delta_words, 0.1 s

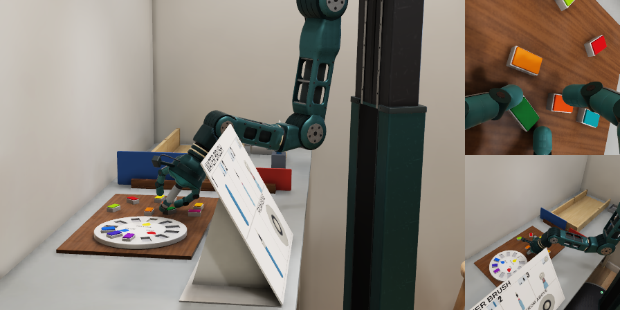R -161 524 1902, -49 76 42, 27 -32 91, 42, tips 0 -29 152, 25 15 152, -26 15 152. Camera 567, 0 21 98, 100 -1 0

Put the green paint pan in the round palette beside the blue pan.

R down 6 tipaway 0 close 6t500504500i497498500m504498500
